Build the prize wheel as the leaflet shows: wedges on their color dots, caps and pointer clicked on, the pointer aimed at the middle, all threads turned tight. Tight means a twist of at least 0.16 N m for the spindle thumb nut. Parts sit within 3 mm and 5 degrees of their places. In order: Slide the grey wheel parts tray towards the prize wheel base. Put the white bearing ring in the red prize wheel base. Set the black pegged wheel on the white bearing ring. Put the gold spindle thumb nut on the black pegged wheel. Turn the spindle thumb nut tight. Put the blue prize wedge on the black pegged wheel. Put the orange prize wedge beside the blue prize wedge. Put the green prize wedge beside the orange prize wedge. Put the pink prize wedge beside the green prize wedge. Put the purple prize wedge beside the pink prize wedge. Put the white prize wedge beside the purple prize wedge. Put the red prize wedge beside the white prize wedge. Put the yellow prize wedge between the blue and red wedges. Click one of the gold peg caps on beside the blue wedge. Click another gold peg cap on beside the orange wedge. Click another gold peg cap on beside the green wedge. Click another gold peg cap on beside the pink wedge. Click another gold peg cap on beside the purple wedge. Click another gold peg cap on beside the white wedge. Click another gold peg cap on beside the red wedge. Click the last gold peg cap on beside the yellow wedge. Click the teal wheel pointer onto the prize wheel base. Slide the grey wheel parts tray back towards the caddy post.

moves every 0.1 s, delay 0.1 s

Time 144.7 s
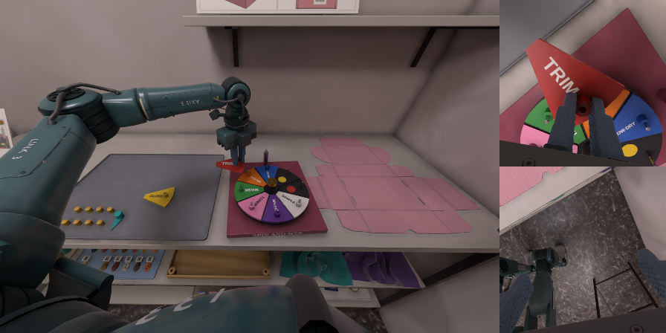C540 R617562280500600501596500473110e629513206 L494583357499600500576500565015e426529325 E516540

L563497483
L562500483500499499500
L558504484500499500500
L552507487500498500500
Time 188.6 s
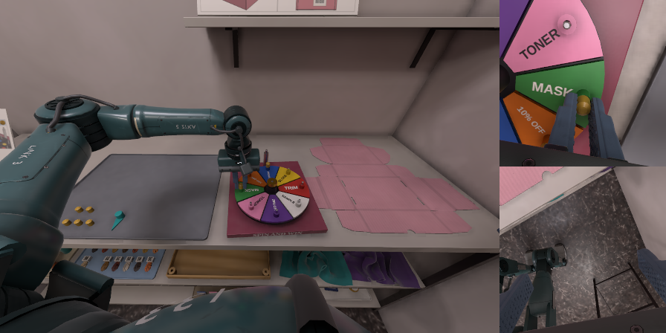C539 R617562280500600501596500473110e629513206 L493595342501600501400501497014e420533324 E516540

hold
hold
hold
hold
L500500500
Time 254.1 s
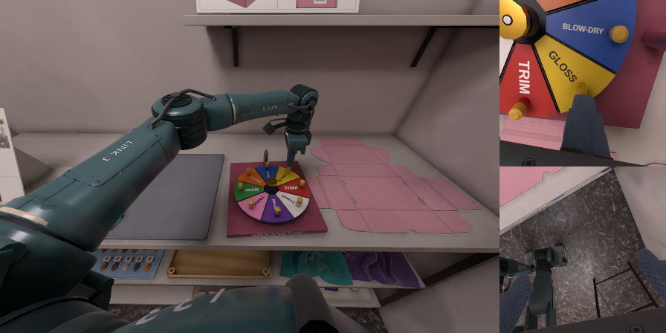C540 R617561280500600501596500473110e629513206 L533589361500600501505499600000e468532324 E516540

L478493494
L470494492
L459494489
L451495486
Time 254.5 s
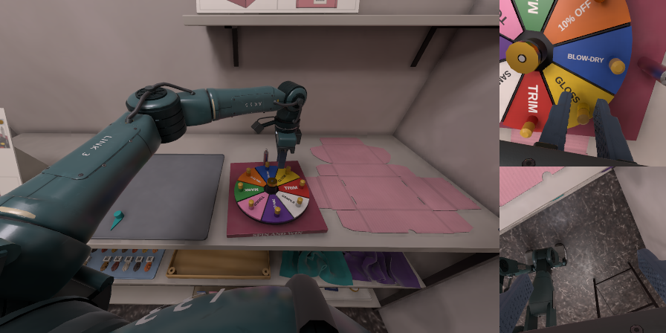C540 R617561280500600501596500473110e629513206 L523586358500600501505499600029e457530326 E516540

L443496484
L438497482
L436498481
L436499481
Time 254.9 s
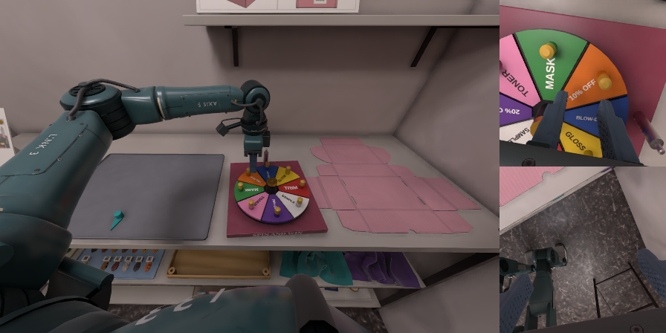C540 R617561280500600501596500473110e629513206 L499584351500600501505499600032e432528326 E516540

L436501482
L435502482e441502470
L435502482e444503465
L436502482e447505460
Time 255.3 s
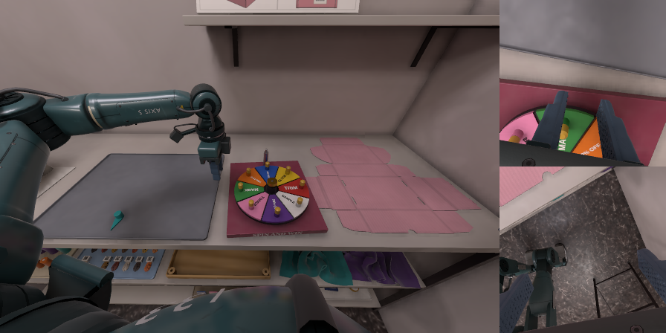C540 R617561280500600501596500473110e629513206 L472584344500600501505499600032e406529316 E516540

L436504482
L436506482
R500500500 L436506482
L436507482
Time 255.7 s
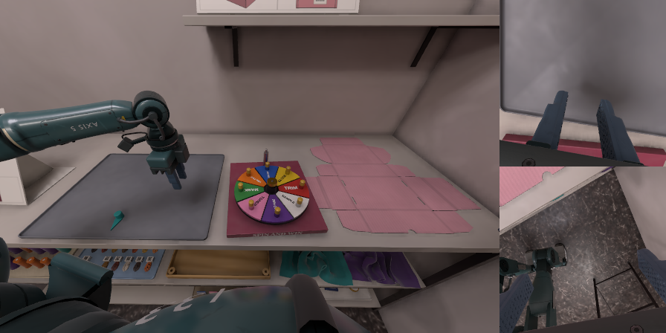C540 R617561280500600501596500473110e629513206 L446586336500600501505499600032e385533297 E516540

L436509482
L438510483
L443511484
L449512486
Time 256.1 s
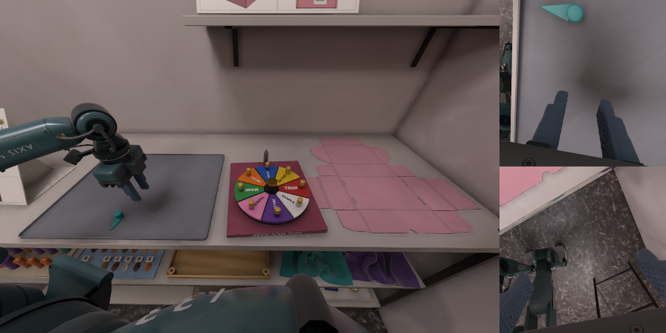C540 R617561280500600501596500473110e629513206 L419590328500600501505499600032e372538273 E516540

L459512488e495508466
L469512491e497507475
L480512494e499505485
L488511497
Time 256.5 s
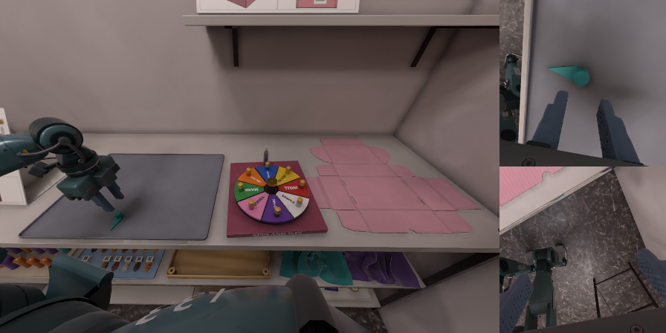C540 R617561280500600501596500473110e629513206 L403595324500600501505499600032e369542258 E516540

L495506499
hold
hold
hold
L501508500
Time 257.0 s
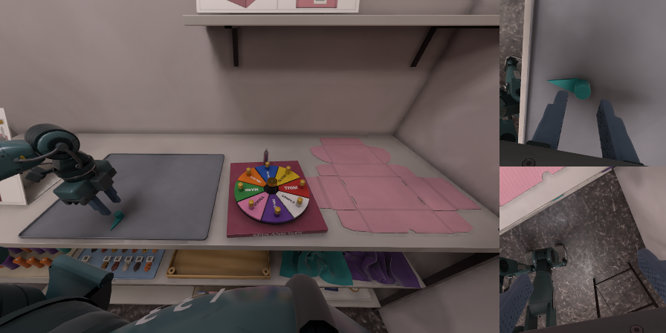C540 R617561280500600501596500473110e629513206 L401597323500600500505500600032e369542255 E516540

L501516500500501500500
L500520500
L500518500
L500515500
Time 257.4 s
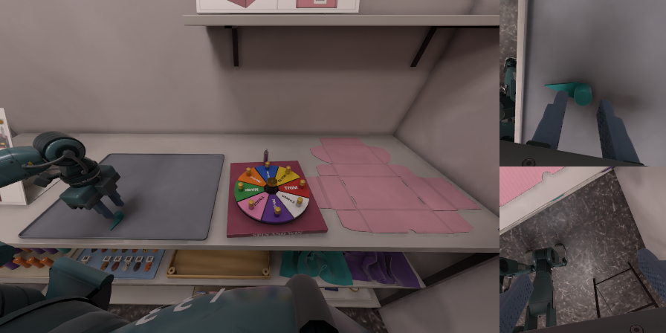C540 R617561280500600501596500473110e629513206 L402602323500600500506500600032e369542256 E516540

L500511500
L500506500
L500502500
hold
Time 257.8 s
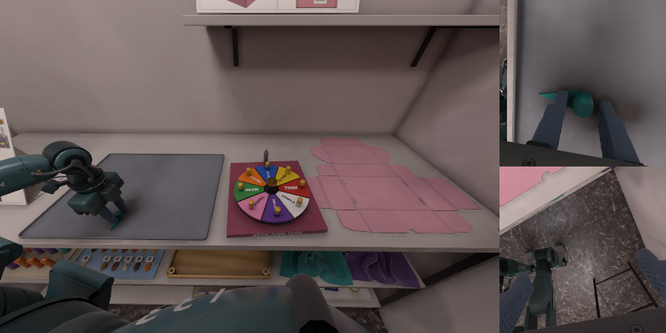C540 R617561280500600501596500473110e629513206 L402607323500600500506500600032e369541256 E516540

hold
L500500500500500500468
hold
hold
hold
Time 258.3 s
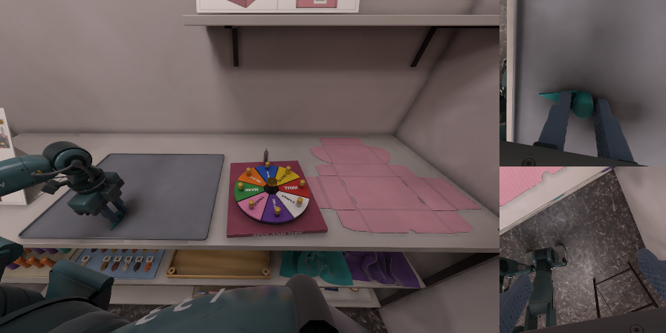C540 R617561280500600501596500473110e629513206 L402607323500600500506500600021e369541256 E516540

hold
hold
L500496500
L500490500
L503482502
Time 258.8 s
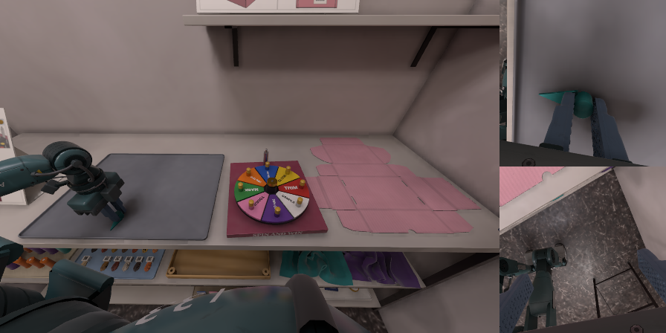C540 R617561280500600501596500473110e629513206 L402607323500600500506500600019e369541256 E516540

L507475504
L517472508
L530472514
L542474521499499500500
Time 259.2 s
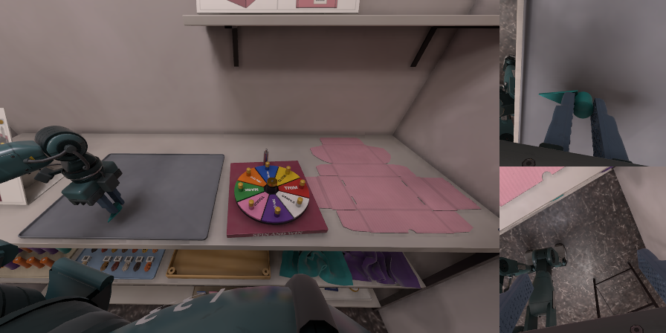C540 R617561280500600501596500473110e629513206 L405597325500600501505499600019e369541259 E516540

L550477525
L554481527500499500500
L556484528e525485555
L557487528
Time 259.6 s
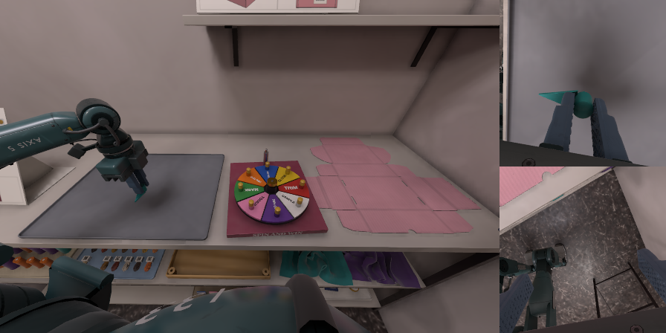C540 R617561280500600501596500473110e629513206 L425588335499600500504500600019e374537280 E516540

L557488529500499500500
L558491528
L558492528501499499500
L558493528501499499500
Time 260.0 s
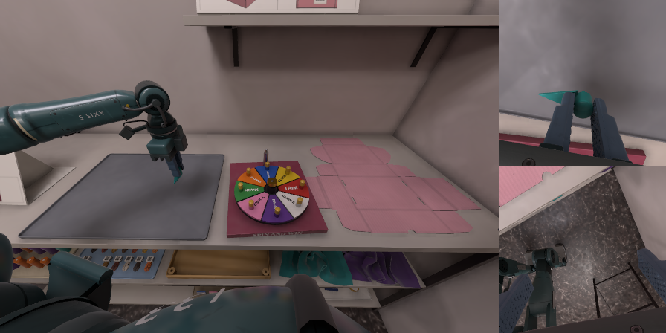C540 R617561280500600501596500473110e629513206 L449583347499600499503501600019e389531302 E516540

L558494529
L558496529
L558497529500499500500e556493527
L558498529e561493523
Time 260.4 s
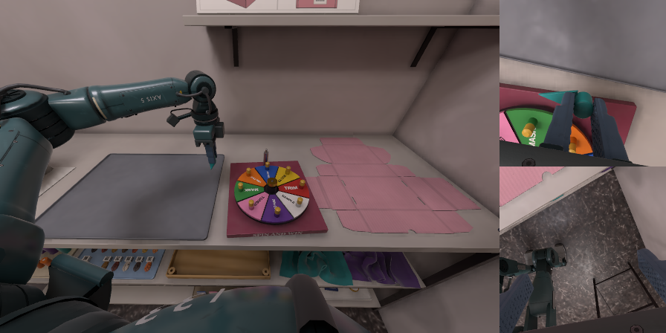C540 R617561280500600501596500473110e629513206 L473580359500600500502500600019e410528318 E516540

L558499529
L555501528501500500500
L551501526
L543502522501499499500
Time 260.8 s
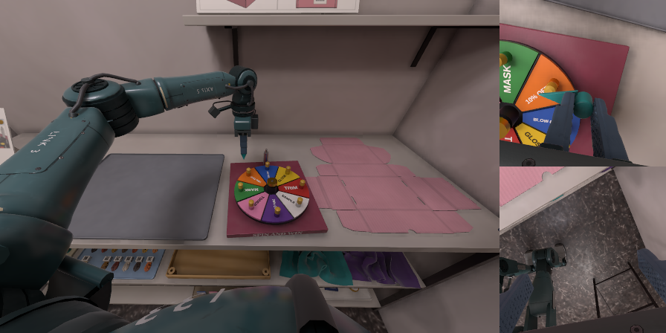C540 R617561280500600501596500473110e629513206 L497580370499600499501501600019e438527326 E516540

L535503518
L525503514
L517503510
L509503506
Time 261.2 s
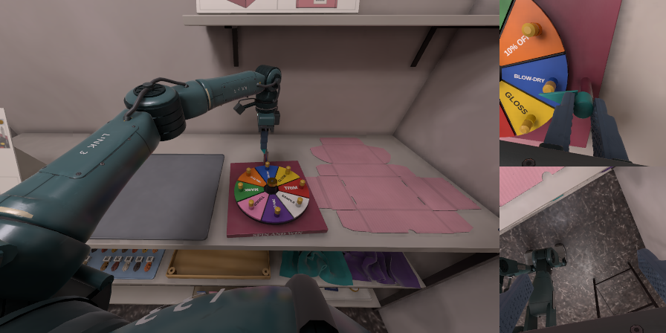C540 R617561280500600501596500473110e629513206 L513580378500600500500500600019e459529326 E516540

L503502503
hold
hold
hold
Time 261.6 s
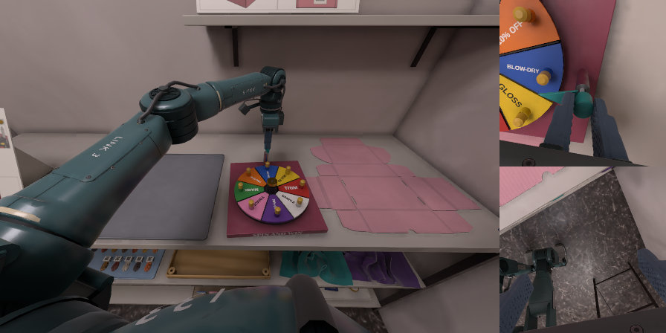C540 R617561280500600501596500473110e629513206 L516581380500600500500500600019e464530325 E516540

L499502500500499500500
L499504500500497501500
L499506500
L500506500
L500506500
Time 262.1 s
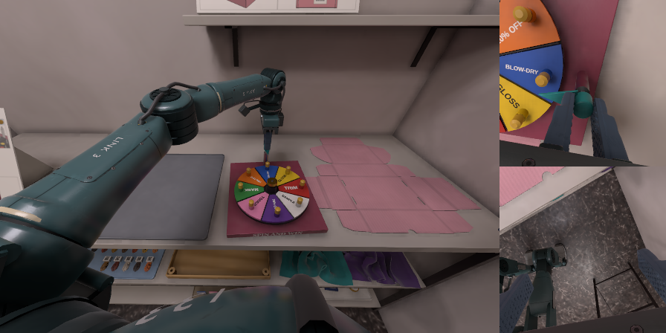C540 R617561280500600501596500473110e629513206 L515583380499600500497500600019e464530325 E516540

L500506500
L500508500
L500506500
L500505500
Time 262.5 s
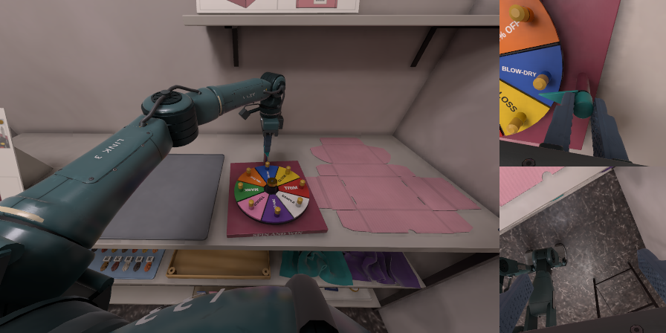C540 R617561280500600501596500473110e629513206 L515585379499600500497500600019e464531325 E516540

L500506500
L500506500
L500509500
L500511500500500500500
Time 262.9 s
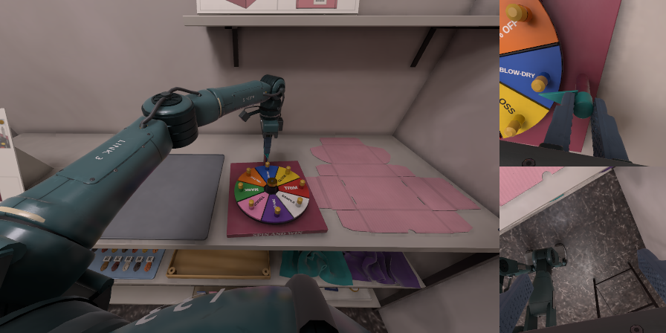C539 R617561280500600501596500473110e629513206 L515587380499600501497499600019e463532326 E516540

L499513500
L499515501
L500517501
L500501501
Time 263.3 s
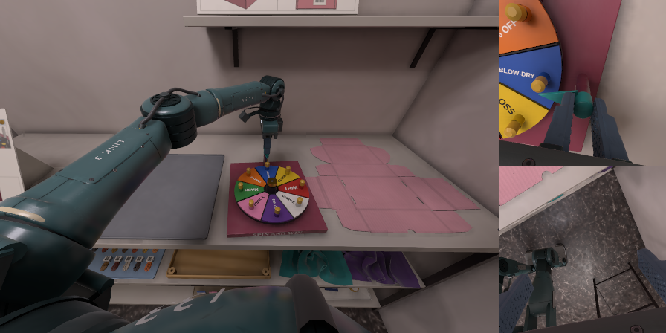C539 R617561280500600501596500473110e629513206 L515587380500600501497499600019e463532326 E516540

hold
hold
hold
hold
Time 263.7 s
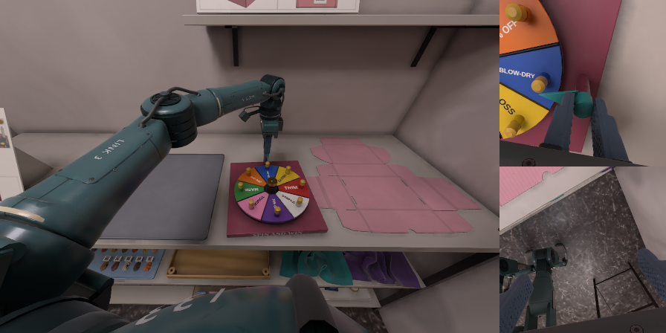C540 R617561280500600501596500473110e629513206 L515587380499600501497499600019e463532326 E516540

hold
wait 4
L500500501500500500513
hold
L500500500
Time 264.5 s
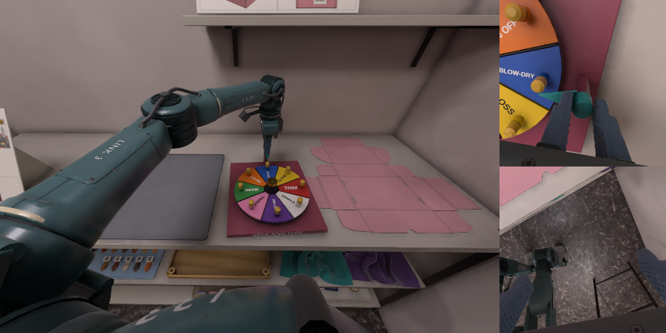C540 R617561280500600501596500473110e629513206 L515587380499600501497499600027e463532326 E516540

hold
L500499500
L500493500
L498488499
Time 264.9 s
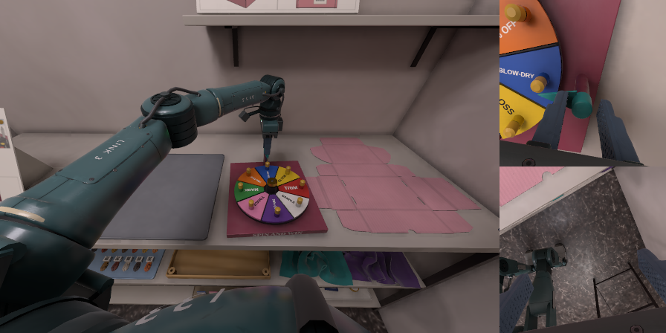C540 R617561280500600501596500473110e629513206 L515586380499600501497499600032e463532326 E516540

L489485493
L479486486
L467489478
L458492471
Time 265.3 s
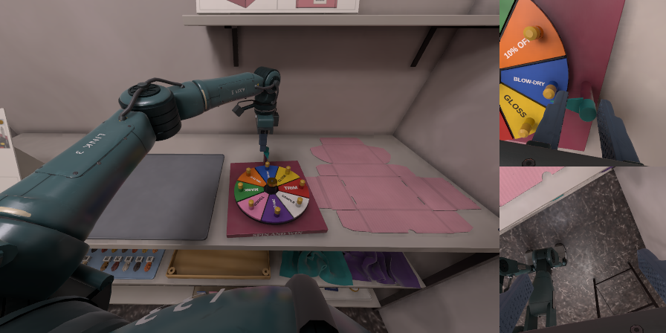C540 R617561280500600501596500473110e629513206 L509580376499600501497499600032e455529327 E516540

L450495466499501500500
L446496463
L445499462499501500500
L445500462
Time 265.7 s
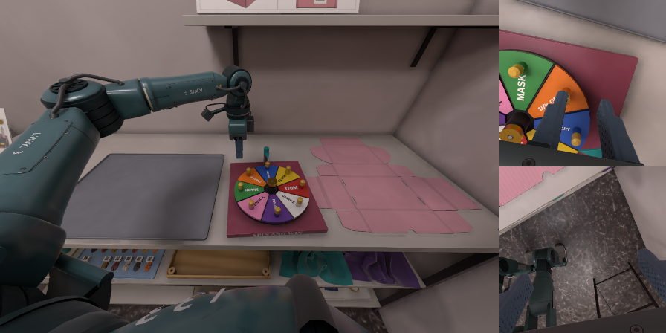C540 R617561280500600501596500473110e629513206 L489578361500600501498499600032e427526324 E516540

L445501463
L444502463
L444504463499501500500
L445505462
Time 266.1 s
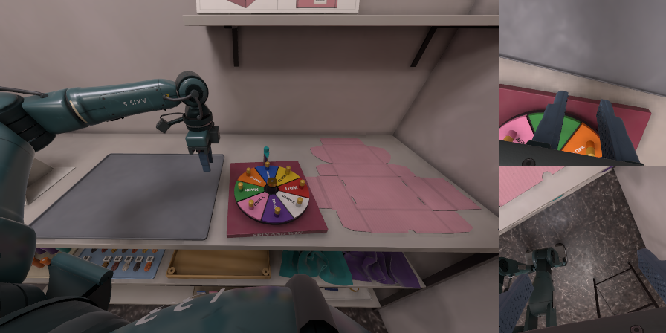C540 R617561280500600501596500473110e629513206 L466579345500600501499499600032e402528313 E516540

L445506463
L445507463499501501500
L445509463
L445511463
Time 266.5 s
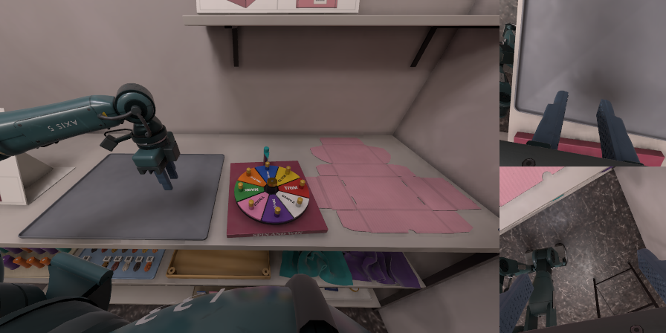C540 R617561280500600501596500473110e629513206 L443581330500600501500499600032e382533293 E516540

L445514463
L448516464e482519429
L453518468500501500500e489520432
L460519472
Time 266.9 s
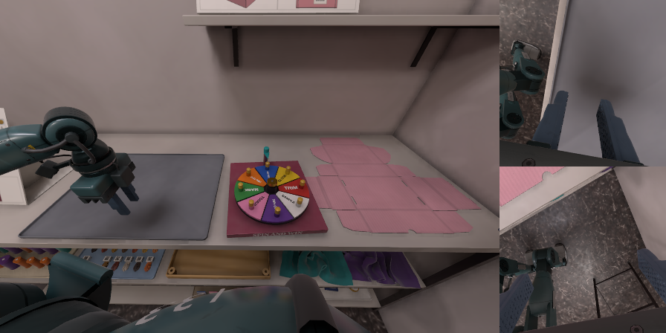C540 R617561280500600501596500473110e629513206 L421587315500600500501500600032e370540264 E516540

L468520478
L477520485499500501500
L486517491
L493513496
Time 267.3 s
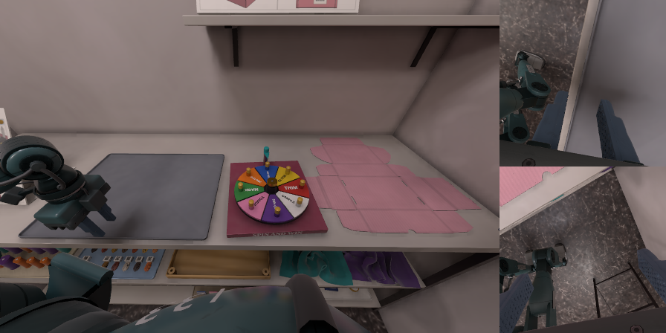C540 R617561280500600501596500473110e629513206 L409596306500600500502500600032e369545243 E516540

L498507498
hold
L500500500
hold
L500502501500500500482
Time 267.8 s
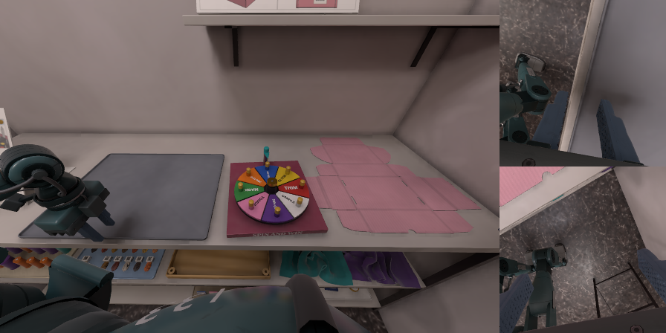C540 R617561280500600501596500473110e629513206 L407598305500600500502500600032e369545241 E516540

L500508500
L500515500
L500518499e500501499
L500517500e500503500
